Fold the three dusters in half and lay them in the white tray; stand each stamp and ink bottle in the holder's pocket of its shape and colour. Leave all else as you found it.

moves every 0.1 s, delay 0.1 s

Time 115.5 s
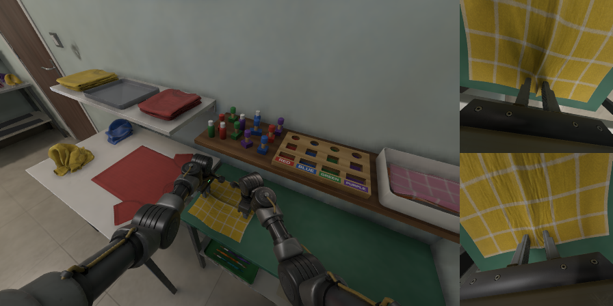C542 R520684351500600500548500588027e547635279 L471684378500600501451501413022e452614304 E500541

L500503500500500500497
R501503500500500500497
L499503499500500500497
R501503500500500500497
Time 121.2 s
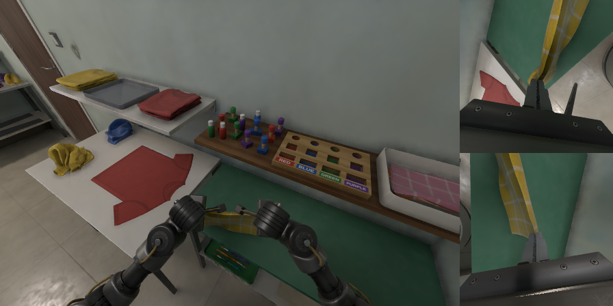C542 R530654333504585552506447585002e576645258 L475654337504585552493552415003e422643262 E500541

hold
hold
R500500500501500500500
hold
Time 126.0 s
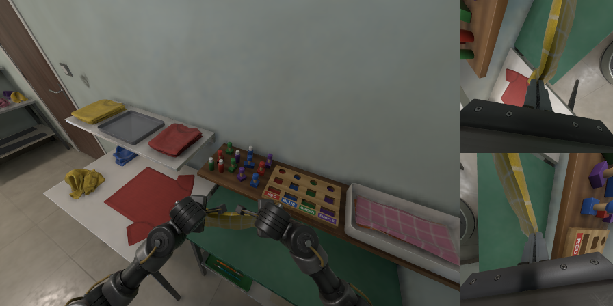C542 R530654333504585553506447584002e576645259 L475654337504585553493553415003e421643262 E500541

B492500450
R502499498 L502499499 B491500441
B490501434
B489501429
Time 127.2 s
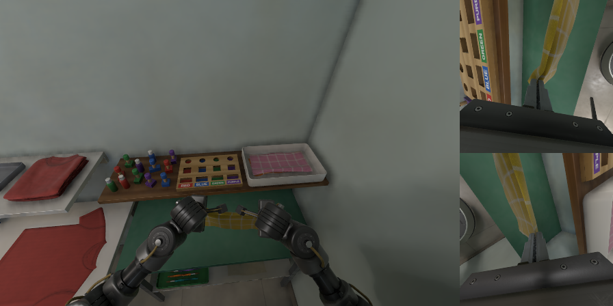C542 R530654333504585553506447584002e575645260 L475654337503585553493553415003e420643262 E500541

B493501456
B494500465
R499499500 L499500499 B496500477
L498500500 B498500488
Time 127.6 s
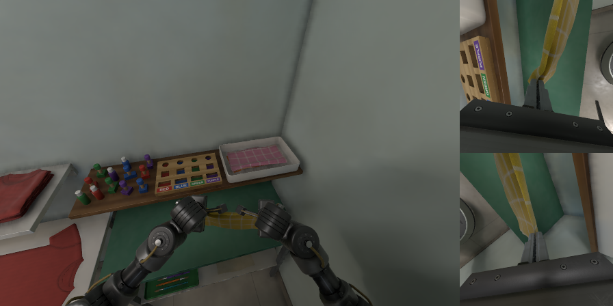C542 R530654333504585553506447584002e576645259 L475654337503585553493553415003e421643263 E500541

R498500501
hold
hold
hold
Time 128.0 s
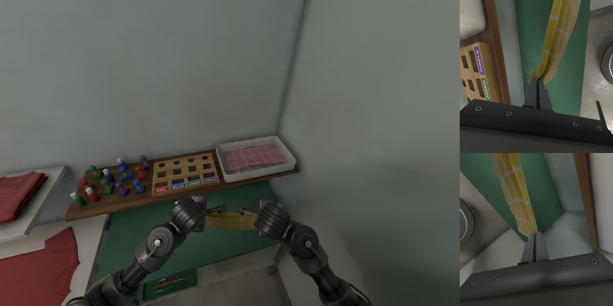C542 R530654333504585553506447584002e576645258 L475654337504585553493553415003e421643262 E500541

L500499499
hold
hold
hold
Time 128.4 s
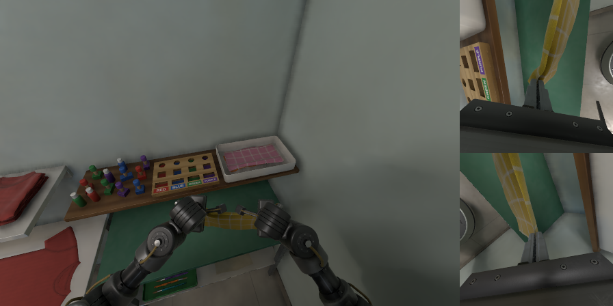C542 R530654333504585553506447584002e576645258 L475654337504585553493553415003e421643263 E500541

hold
hold
hold
hold
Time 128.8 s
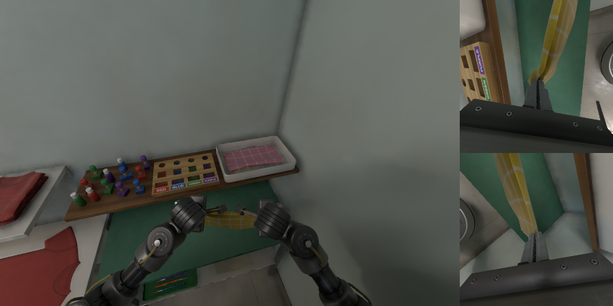C542 R530654333504585553506447584002e576645258 L475654337504585553493553415003e421643262 E500541

hold
hold
hold
hold
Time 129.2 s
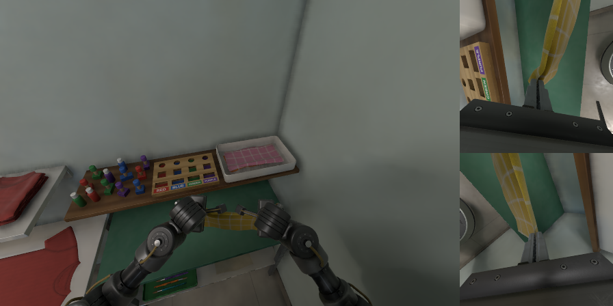C542 R530654333504585553506447584002e576645258 L475654337504585553493553415003e421643262 E500541

hold
hold
hold
hold
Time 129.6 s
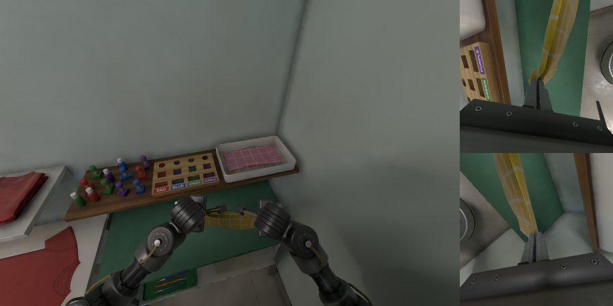C542 R530654333504585553506447584002e576645258 L475654337504585553493553415003e421643262 E500541

hold
hold
hold
hold
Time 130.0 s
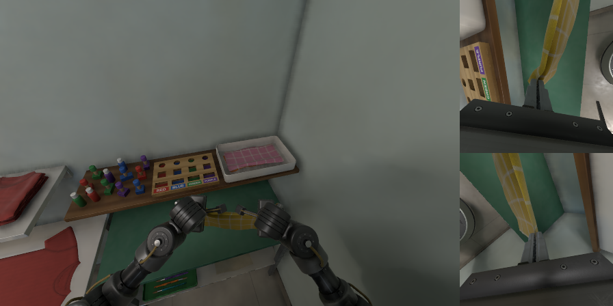C542 R530654333504585553506447584002e576645258 L475654337504585553493553415003e421643262 E500541

hold
hold
hold
hold
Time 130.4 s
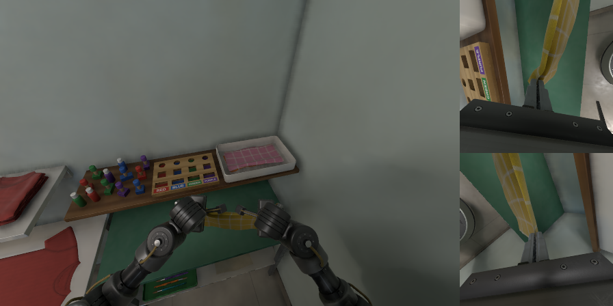C542 R530654333504585553506447584002e576645258 L475654337504585553493553415003e421643262 E500541

hold
hold
hold
hold
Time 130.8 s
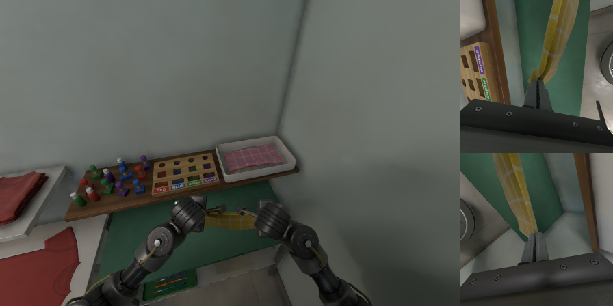C542 R530654333504585553506447584002e576645258 L475654337504585553493553415003e421643262 E500541

hold
hold
hold
R499496504 L499496503
R497492509501499500500 L498492507501499500500
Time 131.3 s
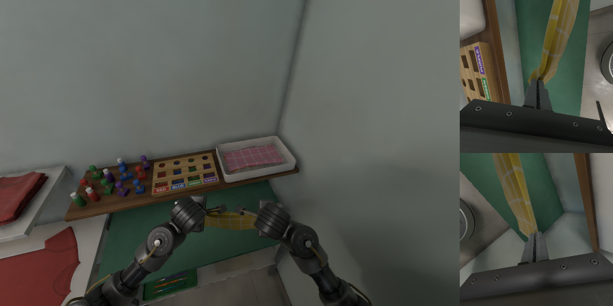C542 R530654333504585553506447584002e576645258 L475654337504585553493553415003e421643262 E500541

R495488514501498500500 L496488511502498500500
R495485518502497500500 L494485513502497500500
R494482519503497500500 L493482514502497500500
R493481518503498499500 L493480514503497500500
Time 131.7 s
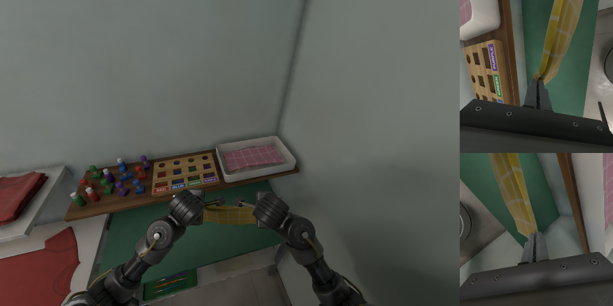C542 R528649339502583555504445583002e572644262 L473649342502584555496555416003e422642266 E500541

R493480516504498499500 L493481512504498500500
R493480516504498500500 L493480511505498500500
R494479515505498500500 L493479510505498500500
R493479513505498500500 L493479509505498500500
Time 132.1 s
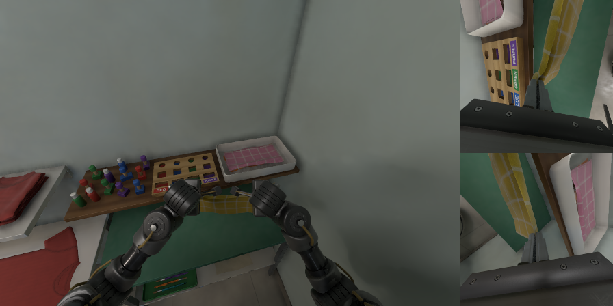C542 R525640346501581559501441581002e569642269 L470640347500580560499560420003e422640271 E500541

R492478511506497500500 L491478508506498500500
R490476511508497500500 L490476506508497500500
R489475509509497500500 L488475505509497500500
R489474509510498501500 L488475505510498500500
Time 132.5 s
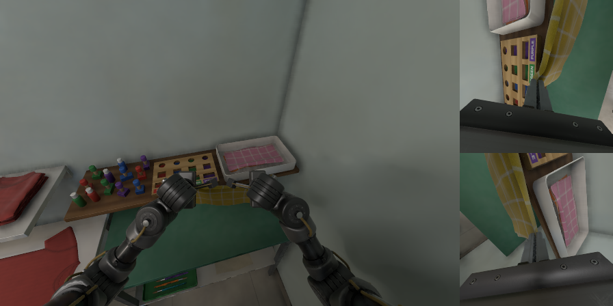C542 R521631351499574567498433574002e568639276 L467631350498574567502567426003e418637275 E500541

R489474509510498501500 L489475505509498500500
R491475509509498500500 L491476505508498500500
R493477510506499500500 L494477507507499500500
R497480511504499500500e492493511 L497479508505500501500
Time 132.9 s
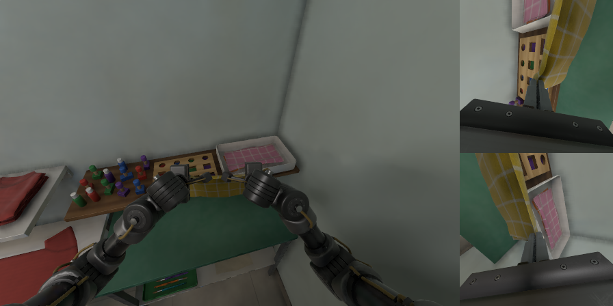C542 R517620355496565576496424565002e571634284 L462621352496565576504576435003e411632280 E500541

R501480512503500501500 L501479511503500501500
R506480513503500501500 L506480513502500500500
R511480515503500500500 L511480515503500500500
R514481516 L514481517
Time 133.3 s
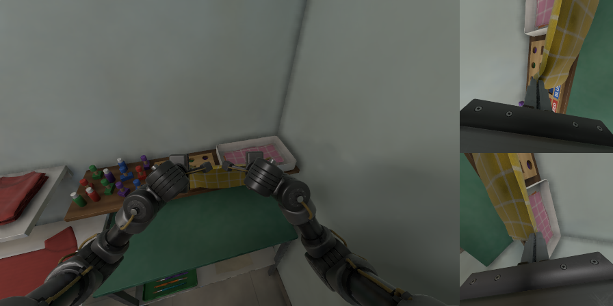C542 R518612360496562579497421561002e568631288 L463612357496562578503579438003e414630285 E500541

R516482517502500500500 L516482518502500500500
R516484518 L516484519
R516486518502500500500 L516486519502500500500
R515489518 L515489518
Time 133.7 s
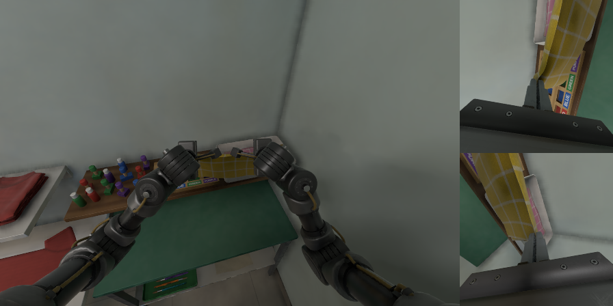C542 R525605368495560580497420560002e566630290 L470605365496560580503580440003e420625294 E500541

R514492519 L513492518
R512494520501500500500 L513494517501500500500
R512495521502499500500 L512495518501499500500
R511495521 L510496518501498500500
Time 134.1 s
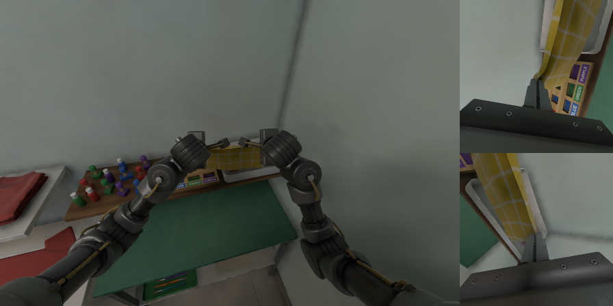C542 R530602376495559581497419559002e565628292 L475602372495559581503581442003e424620300 E500541

R510496522501498500500 L510496518501498500500
R510496523501497500500 L510496517501497500500
R510497524501497500500 L510497518501497500500
R509497523501497500500 L510498518500497500500
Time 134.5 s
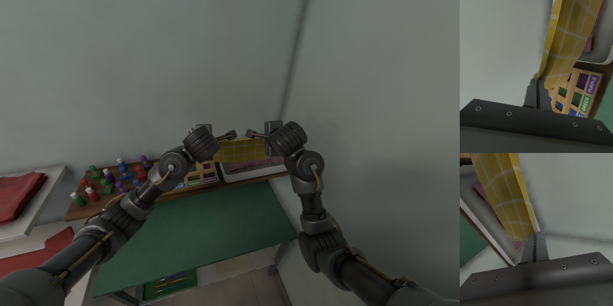C542 R534600385492558581495418557002e563626294 L480600380492558581505582443003e427614305 E500541

R509498524500497500500 L510498518500497500500
R509498524500496500500 L511498518500497500500
R510498524501497500500 L511498518501497499500
R510499523501497500500 L510499518501497499500
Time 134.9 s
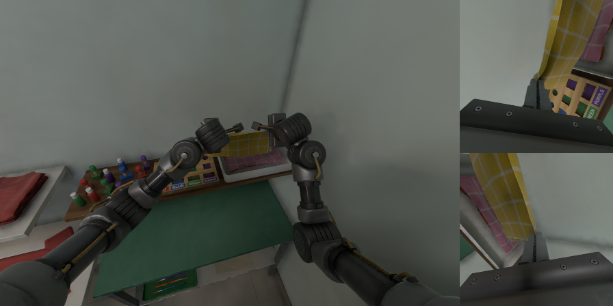C542 R538600395488558581492418557002e559622298 L484600387488558581508582443003e431607310 E500541

R511500523500497500500 L510499518500497500500
R511500523500497500500 L512500518500498500500
R511501523e509486513 L512501518500498500500
R511502524501498500500e512486513 L512502518500497500500
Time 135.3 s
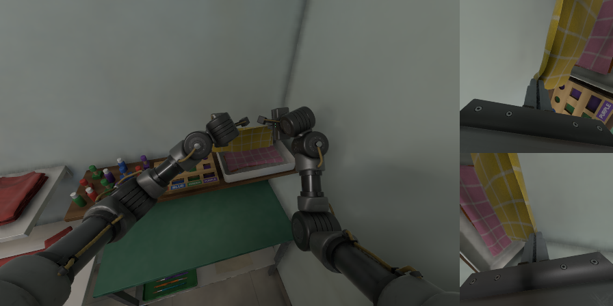C542 R542600405485557580489418557002e558617302 L488600395485557581510582444003e435601314 E500541

R511502524501497500500 L512503518500497500500
R511503523500497500500 L511502518500498500500
R510503522500498500500 L510503518500498500500
R508503522500498500500 L509504517500498500500
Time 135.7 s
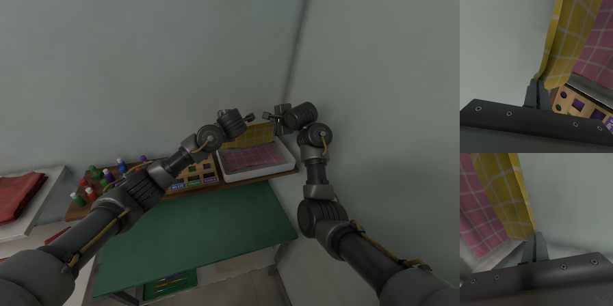C542 R547601415482557580487418556002e562612307 L493601403482557580512582444003e441595317 E500541

R506506521499498500500 L508506517500498500500
R506508520498498499500 L507509517498498499500
R505513519496498499500 L505513516496498499500
R503517517495499498500 L503517514494499498500
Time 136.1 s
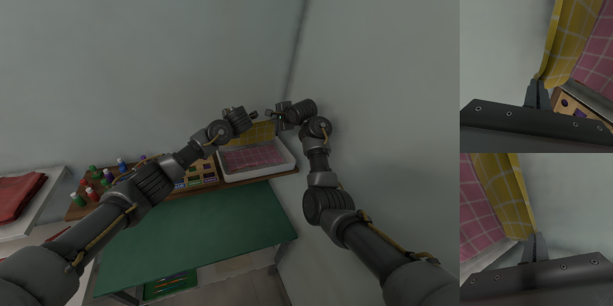C542 R549604424480559578485420558002e565605312 L496604411480559578515581443003e449590319 E500541

R500517513495499498500 L501518511494499498500
R498515508495500498500 L498515508495500498500
R498511505496500499500 L498511505497500499500
R499508502497500499500 L498508503498500499500
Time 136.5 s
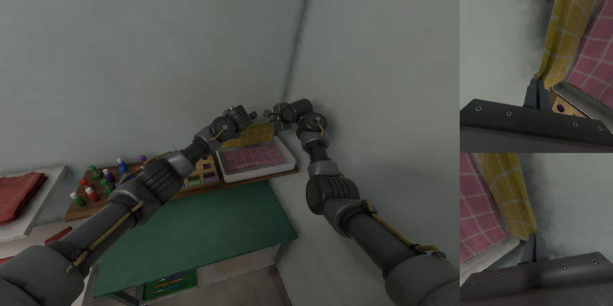C542 R549611429481566573483424563002e567598316 L496611415480566573517575437003e455588318 E500541

R500504501
L500501500
hold
hold
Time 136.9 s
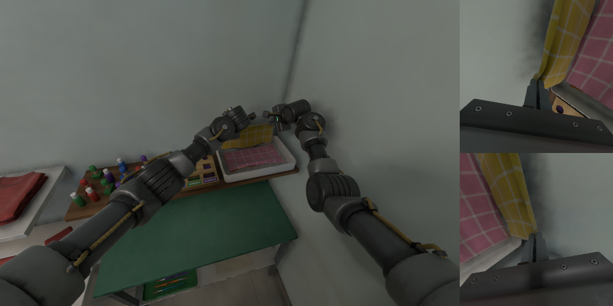C542 R549613430481567572482426565002e567596317 L496613416481567572518575436003e456587318 E500541

hold
hold
hold
hold
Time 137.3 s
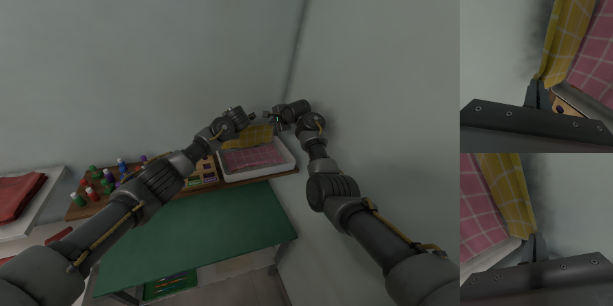C542 R549613430481567572482426565002e567596317 L496613416481567572518575436003e456587318 E500541

hold
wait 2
R500502498499500500500 L501502498499500500500
R500506497 L501505496498500500500
R501508494498500500500 L502508494497500500500
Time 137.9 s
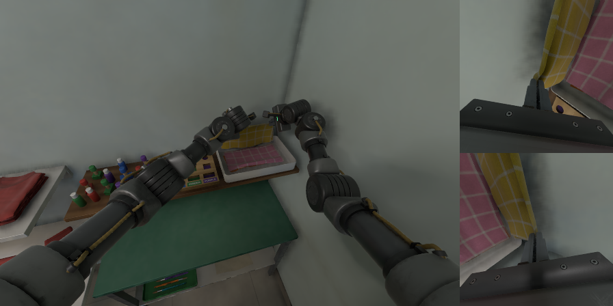C542 R549613430481567571482426565002e567596317 L496613415481567572518574435003e456588318 E500541

R502509491498500500500 L502509491
R503507488498500500500 L503509488498500500500
R503508487498500499500 L503508486498500500500
R503506487 L504506487498500499500
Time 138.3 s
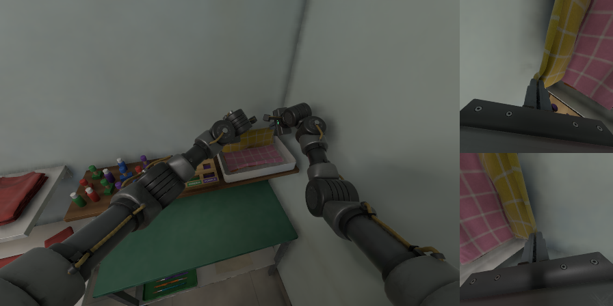C542 R550617426481569570482428567002e567600315 L497617412481569570518572433003e456591317 E500541

R503508486498500499500 L503508487498499499500
R503508487498500500500 L503509487498499499500
R503510488497500500500 L503509488497500500500
R503510489497500499500 L503510489497500500500
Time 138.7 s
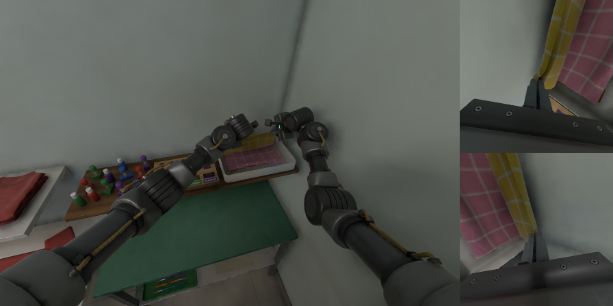C542 R552620421482571568482430569002e566605312 L499620407481571568519570431003e455595315 E500541

R503511489497500499500e503506496 L503510489497500499500
R503511489497500499500 L503511489497500499500
R503511489497500499500 L502511489497500499500
R503511489497500499500 L503511489497500499500
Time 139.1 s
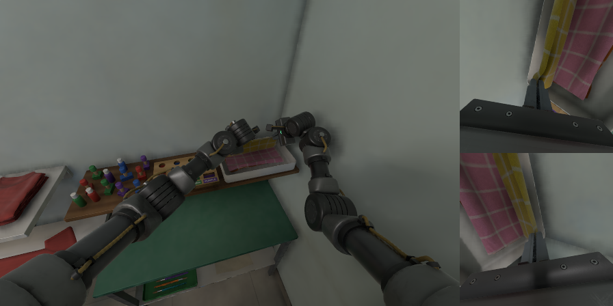C542 R553624416482574565481433572002e567609310 L500625402482574564519567428003e455598313 E500541

R503510490497500499500 L502511489497500499500
R502510489496500499500 L503510489497500499500
R502511489 L503510489497500499500
R503511489497500499500 L503511489497500500500
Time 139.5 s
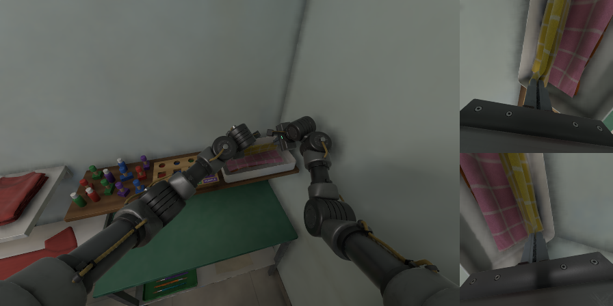C542 R554629412483577561480436575002e566612307 L501629398483577561520564426003e455602311 E500541

R503511490497500499500 L503511490497500500500
R503510490497500499500 L503511489497500499500
R503511489 L502511489
R502510489498500500500 L502510490498500499500
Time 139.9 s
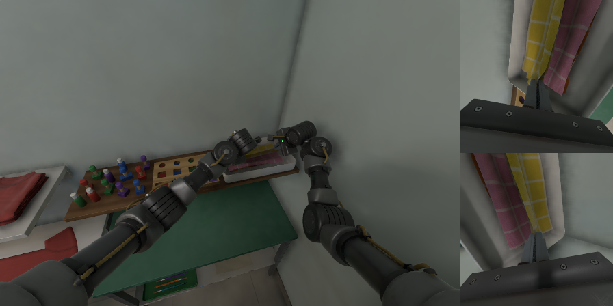C542 R555634408484580558479440577002e566615305 L502634393484580558521560423003e456605309 E500541

R502511489497500500500 L502510490497500500500
R503510490497500499500 L503510489
R503511490 L503510489498500499500
R502509491498500499500 L502510491
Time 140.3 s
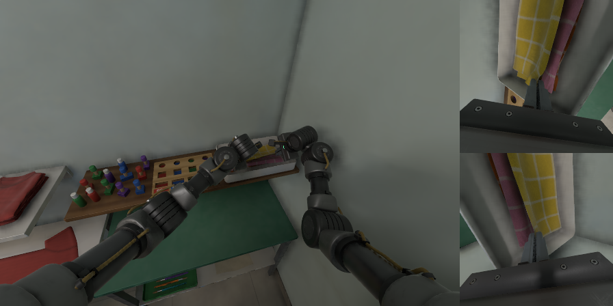C542 R556638403485582556479442579002e565618302 L504638389484582556521558421003e456608307 E500541

R502507492 L502508493
R501505494 L501505495499500500500
R501505496 L501504496
hold
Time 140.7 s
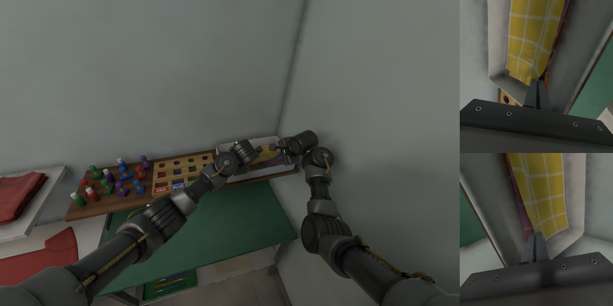C542 R557641400485583554479444580002e565621300 L504641386485583554522556420003e456611305 E500541

hold
R500499500
hold
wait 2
R500500500500500500516 L500500499500500500515
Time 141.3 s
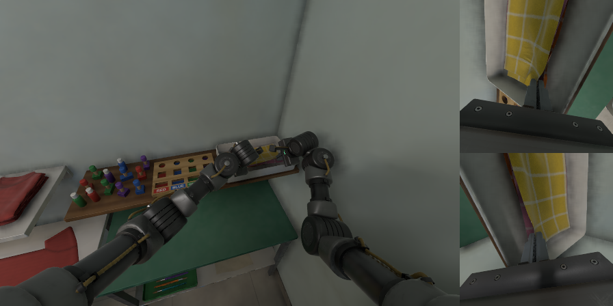C542 R557642400485583554479444580002e565621299 L505642385485583554522556420003e456611305 E500541

hold
hold
hold
hold
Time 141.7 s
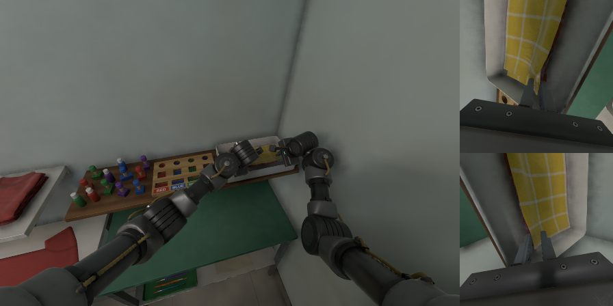C542 R557642400485583554479444580018e565621299 L505642385485583554522556420018e456611305 E500541

hold
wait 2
Le502503498
hold
hold
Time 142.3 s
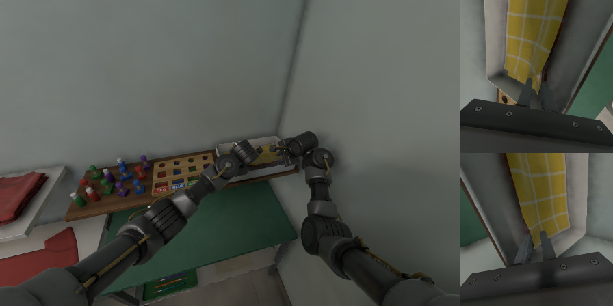C542 R557642400485583554479444580018e565621299 L505642385485583554522556420018e456611305 E500541

R500495498 L500495498501500500500
R501491496501500501500 L501491496502500500500
R502485494503500501500 L501486492503500501500
R503481491505500501500 L502481489505500502500
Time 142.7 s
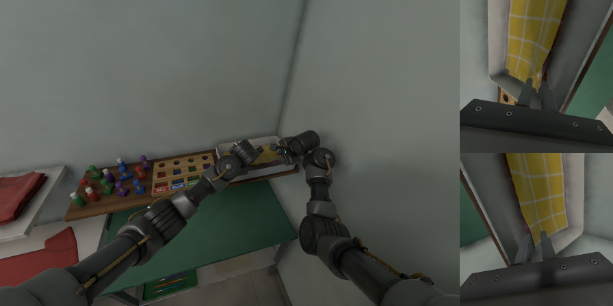C542 R558639399485582555479443579018e564621299 L505639384485582555522557421018e456612304 E500541

R503479489506500501500 L502479488506500501500
R503481487506500501500 L502480489506500501500
R503482487506501501500 L501483491506501502500
R502483487507502502500 L500485492507502502500
